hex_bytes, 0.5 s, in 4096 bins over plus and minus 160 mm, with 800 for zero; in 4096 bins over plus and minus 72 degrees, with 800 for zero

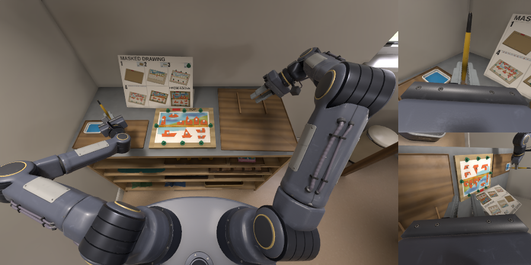R 246 496 515, -64 77 -1, -77 -64 0, 28. L -459 623 526, -58 11 81, 81 0 59, 11. Base. Head 0 56. Camera 767, 0 83 56, 100 0 0

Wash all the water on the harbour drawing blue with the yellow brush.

800800800800800800BF77FF4B8A98800800800FFF800800800800800
